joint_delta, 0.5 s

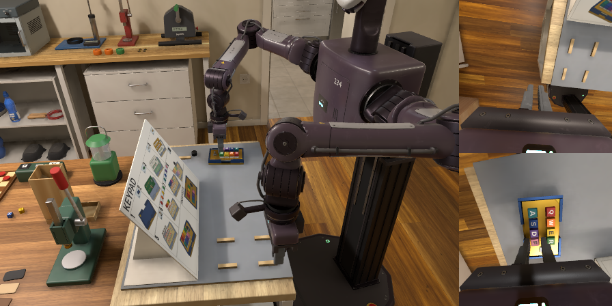R joints 105 61 -118 115 -73 0 157, 415 -275 49, 0 1 -100, 27 96 1, 22. L joints 141 63 -139 103 -84 20 -69, 450 386 190, 0 0 -100, -18 -98 0, 10. Torso joints 684. Base. Camera 668 855 800, -20 -81 -56, -96 26 -3

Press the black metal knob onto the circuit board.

R526495517477467532442509 L499499500499501500500501 B500500500
